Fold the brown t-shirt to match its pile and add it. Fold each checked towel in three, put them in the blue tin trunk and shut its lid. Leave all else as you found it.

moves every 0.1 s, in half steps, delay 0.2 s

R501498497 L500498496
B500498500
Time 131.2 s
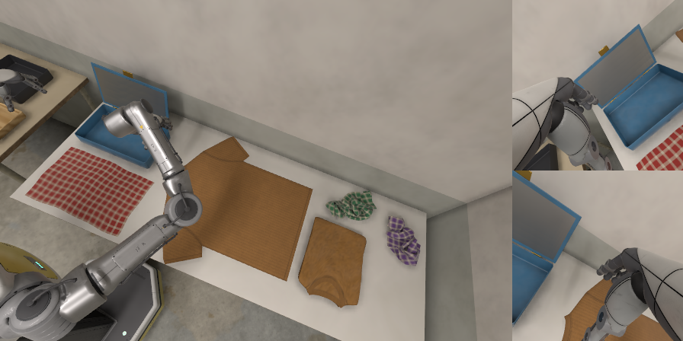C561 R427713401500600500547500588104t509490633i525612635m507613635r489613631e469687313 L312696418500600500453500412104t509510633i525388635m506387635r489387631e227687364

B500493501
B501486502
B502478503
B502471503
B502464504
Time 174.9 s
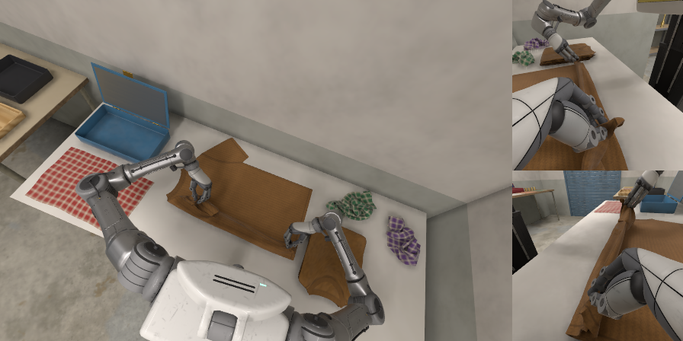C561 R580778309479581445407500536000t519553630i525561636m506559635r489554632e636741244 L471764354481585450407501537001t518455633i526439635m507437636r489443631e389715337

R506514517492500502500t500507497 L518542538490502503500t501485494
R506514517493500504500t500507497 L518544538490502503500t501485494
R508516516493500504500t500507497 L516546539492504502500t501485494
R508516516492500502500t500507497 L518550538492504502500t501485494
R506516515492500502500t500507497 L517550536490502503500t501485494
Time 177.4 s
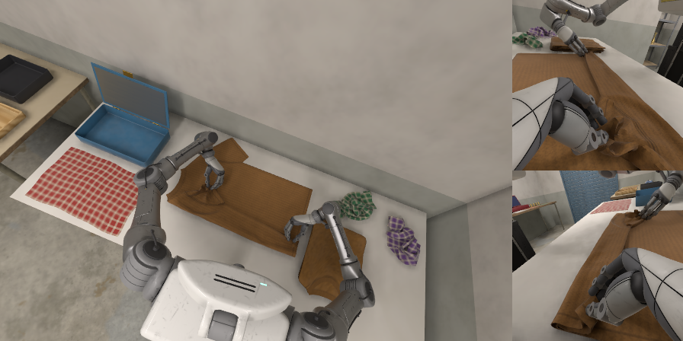C561 R583785318475572435407500536012t516536635i525564635m506564635r489564632e631742257 L482785380476574437409505541009t517462634i525437635m507436635r489436631e428727354

R501498502t500500499i500501500m500501500r500501500 L502498504t500501500i500499500m500499500r500498500
R501498502t499496500i500504500m500504500r500504500 L502498504t499504500i500495500m500495500r500495500
R502498504t500498500i500501500m500502500r500501500 L503498505t500501500i500499500m500499500r500499500
R503498505t499495500i500505500m500505500r500504500 L504496507t499504500i500496500m500496500r500496500
R503498505t500498500i500502500m500501500r500501500 L504496507t500501500i500499500m500499500r500499500
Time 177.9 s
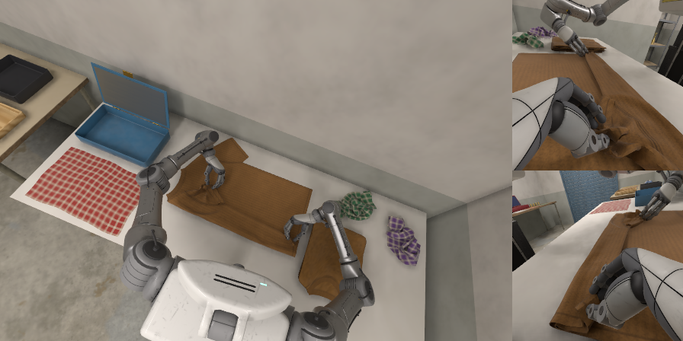C561 R584785319475572435407500536018t516534634i525568635m506568635r489569632e631742258 L483785382476574437409505541020t516467634i525431635m507431635r489430631e430727354

R502496508t499496500i500505500m500504500r500505500 L505498509t499504500i500496500m500496500r500496500
R504494512t500498500i500501500m500501500r500502500 L505496513t500501500i500499500m500499500r500499500
R509488522508500498500t499495500i500504500m500505500r500505500 L508488525508498498500t499504500i500496500m500496500r500496500
R513478534517500494500t500498500i500501500m500501500r500501500 L512478537516498496500t500501500i500499500m500499500r500499500
R516466544526500489500t499496500i500504500m500504500r500504500 L513468543522496495500t499504500i500496500m500496500r500496500e506468517
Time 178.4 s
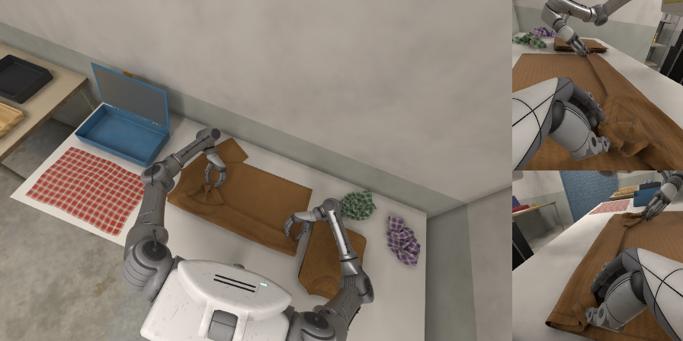C561 R585785322475572436407500536027t515529634i525572635m506572635r489573632e630741261 L484784385476575438409505540026t515470634i525428635m507428635r489427631e434726356

R519462549530500489500t499494500i500507500m500506500r500506500 L514462545526496493500t499507500i500494500m500494500r500494500
R519460549530500489500t499492500i500509500m500509500r500508500 L510460537528496492500t499509500i500491500m500491500r500492500
R518462543527500491500i500506500 L509462531526498493500r500494500
R517462541527500491500m500503500 L507464526525498492500
R517462541526500489500 L506462524525498492500
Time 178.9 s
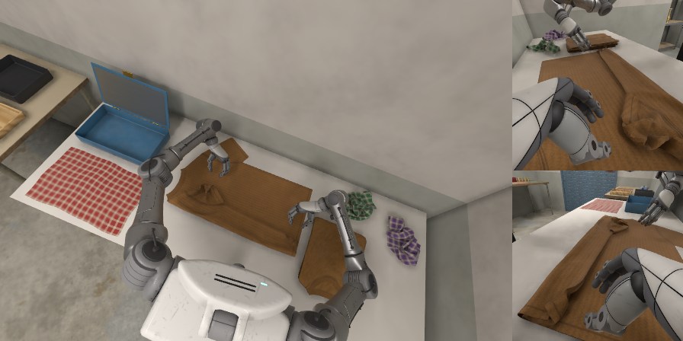C561 R590777335482587455407500536044t514521634i525581635m506581635r489581632e632736265 L488777397482587454408501538043t514479634i525419635m507419635r489419631e433719359

R517462541524500490500 L504462521525498492500
R516462539524500490500 L502460517524498490500
R515462537525500492500 L500460513524498490500
R513462534523500493500 L498462510524498490500
R508474520513500495500 L500474504515498494500
